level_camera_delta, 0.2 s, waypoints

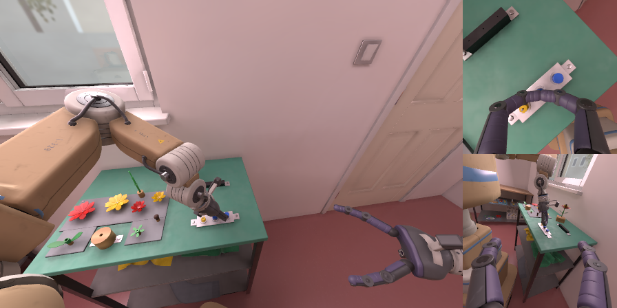R 260 362 162, -94 21 27, 23 -19 95, 126, tips 0 -74 146, 0 74 147. L -57 495 311, 19 93 32, 86 0 -51, 0, tips 0 7 129, 0 -3 130. Base. Camera 530, 0 60 80, 100 0 0

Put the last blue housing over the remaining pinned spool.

R500500500500500500500 L499497501500500500500t500491495i500514491 B500500499
